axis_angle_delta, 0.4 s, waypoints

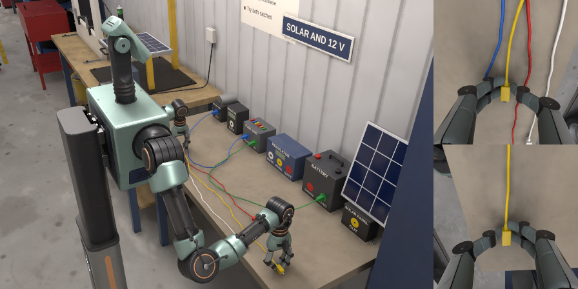R 393 -398 880, 0 -8 -100, 100 -1 0, 7, tips 0 -13 144, 12 10 145, -12 14 146. L 421 463 879, 0 9 -100, -100 -1 0, 8, tips 0 14 144, 12 -9 146, -12 -13 146. Base. Camera -258 -1148 1964, 41 75 -52, 87 -49 -1

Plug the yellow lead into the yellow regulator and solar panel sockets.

right position: 2.2 0.4 5.7; rotation: 0.02 -0.02 1.00 10.0; gripper: 0.0; thumb: 0.0 2.2 -1.3; index: 0.0 -1.8 -0.9; middle: 0.0 -1.9 -0.9
left position: 1.7 -1.3 5.5; rotation: -0.01 -0.02 -1.00 8.9; gripper: 0.0; thumb: 0.0 -2.2 -1.2; index: 0.0 1.7 -0.8; middle: 0.0 1.9 -0.8
base: 0.0 0.0 0.0
